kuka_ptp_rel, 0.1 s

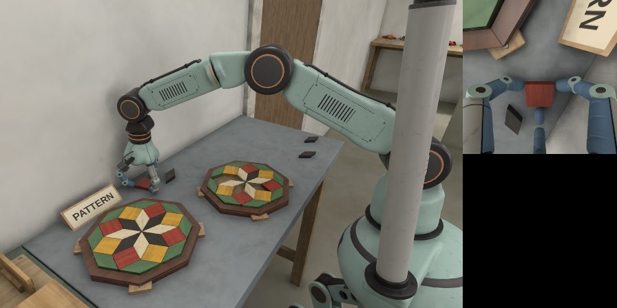R joints -35 50 57 -7 63 36, 524 375 7, 3 1 -100, 100 2 3, 55, tips 0 -36 138, 31 19 139, -30 17 136. Torso joints 216. Base. Camera -164 699 525, 62 -61 -49, -69 -72 3

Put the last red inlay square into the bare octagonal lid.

GRIP(58.0)
